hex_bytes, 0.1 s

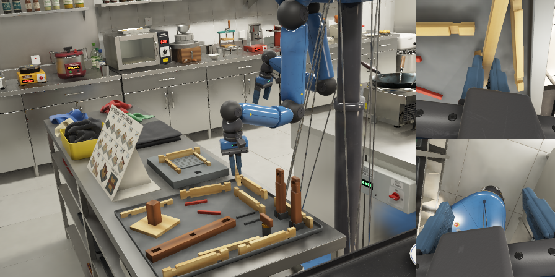R 231 558 2312, -21 97 15, 60 0 80, 94. L 56 629 1536, 3 100 0, 100 -3 8, 11. Base. Camera 719, -2 31 95, 100 7 0

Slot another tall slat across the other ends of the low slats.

8008008008008008000008F46F27D07FD804992FFF800800800
